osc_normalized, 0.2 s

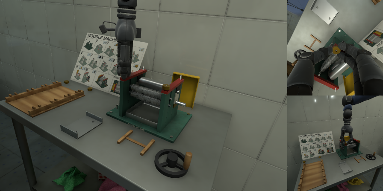R 675 -411 998, 0 1 -100, 99 12 0, 13, tips 0 -18 176, 15 17 178, -15 18 178. Camera 60 -483 1193, 91 -1 -42, 3 -100 8

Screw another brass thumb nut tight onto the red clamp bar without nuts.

[0.003, 0.008, 0.000, 0.000, 0.014, -0.531, 1.00, 0.000, 0.000, 0.000, 0.000, 0.000, 0.000, 0.000, 0.000, 0.000]
